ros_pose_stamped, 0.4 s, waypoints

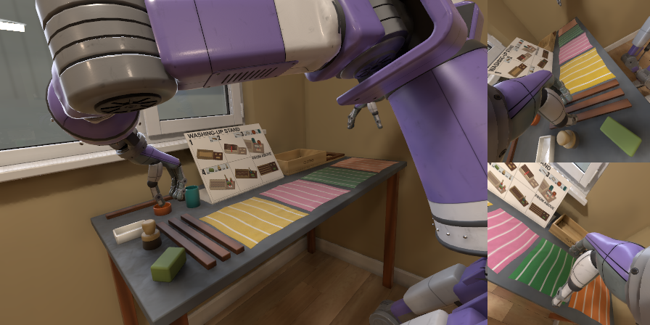R 317 -446 232, 0 0 -100, 100 0 0, 96, tips 15 -12 123, 21 106 124, 4 106 125, -13 107 122. L 440 350 142, 0 -1 -100, -21 98 -1, 32, tips 15 -24 124, 21 -71 125, 4 -70 125, -12 -71 122. Base. Camera -95 560 329, 75 -63 -21, -66 -75 -8
right_pose: {position: {x: 0.3168, y: -0.4459, z: 0.2316}, orientation: {x: 0.707, y: 0.707, z: 0.000, w: 0.000}}
right_gripper: {position: 0.0960}
right_thumb: {thumb_x: 0.0149, thumb_y: -0.0120, thumb_z: 0.1231}
right_index: {index_x: 0.0211, index_y: 0.1056, index_z: 0.1242}
right_middle: {middle_x: 0.0039, middle_y: 0.1063, middle_z: 0.1253}
right_ring: {ring_x: -0.0126, ring_y: 0.1067, ring_z: 0.1216}
left_pose: {position: {x: 0.4399, y: 0.3502, z: 0.1416}, orientation: {x: 0.105, y: -0.994, z: 0.004, w: 0.002}}
left_gripper: {position: 0.0316}
left_thumb: {thumb_x: 0.0146, thumb_y: -0.0238, thumb_z: 0.1240}
left_index: {index_x: 0.0209, index_y: -0.0705, index_z: 0.1253}
left_middle: {middle_x: 0.0041, middle_y: -0.0702, middle_z: 0.1252}
left_ring: {ring_x: -0.0124, ring_y: -0.0708, ring_z: 0.1216}
base: {forward: 0.0000, left: 0.0000, turn_left: 0.000}

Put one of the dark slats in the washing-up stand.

left_pose: {position: {x: 0.4572, y: 0.3327, z: 0.0946}, orientation: {x: 0.005, y: -1.000, z: 0.000, w: 0.001}}
left_gripper: {position: 0.0319}
left_thumb: {thumb_x: 0.0144, thumb_y: -0.0235, thumb_z: 0.1240}
left_index: {index_x: 0.0209, index_y: -0.0708, index_z: 0.1253}
left_middle: {middle_x: 0.0041, middle_y: -0.0697, middle_z: 0.1251}
left_ring: {ring_x: -0.0124, ring_y: -0.0710, ring_z: 0.1217}
